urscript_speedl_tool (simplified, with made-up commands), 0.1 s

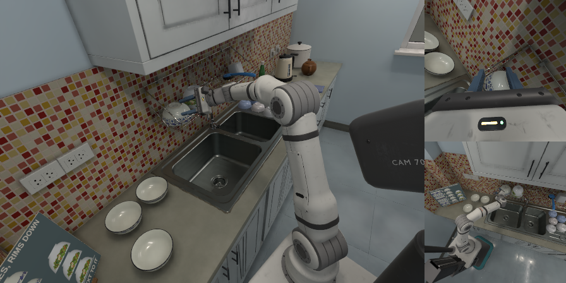R -163 429 845, -94 30 13, -12 -70 70, 48. Base. Camera 1630, -5 59 80, 100 8 0

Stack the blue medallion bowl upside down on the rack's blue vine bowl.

speedl(in_tool([0.070, -0.082, 0.011, 0.14, 0.36, -1.12]), a=5)
rq_move(191)
set_base([0.000, 0.000, 0.00])
